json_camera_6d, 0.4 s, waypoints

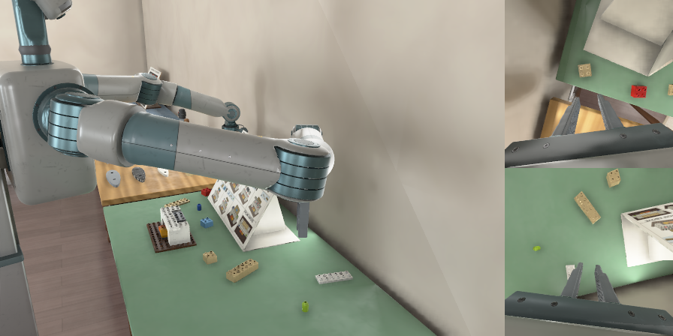R 136 169 1170, 0 94 34, 0 -34 94, 29. L -88 20 1784, 0 94 33, -64 26 -72, 43. Base. Camera 675, 0 -94 -34
{"right": {"position": [0.136, 0.169, 1.170], "rotation": [-1.000, -0.003, -0.002, -0.001, -0.338, 0.941], "gripper": 0.029}, "left": {"position": [-0.088, 0.020, 1.784], "rotation": [0.766, 0.211, -0.608, -0.643, 0.257, -0.721], "gripper": 0.043}, "base": [0.000, 0.000, 0.000]}

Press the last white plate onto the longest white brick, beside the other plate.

{"right": {"position": [0.221, 0.243, 1.138], "rotation": [-0.976, 0.077, -0.201, -0.216, -0.333, 0.918], "gripper": 0.029}, "left": {"position": [-0.087, 0.023, 1.785], "rotation": [0.766, 0.211, -0.607, -0.643, 0.262, -0.720], "gripper": 0.043}, "base": [0.000, 0.000, 0.000]}
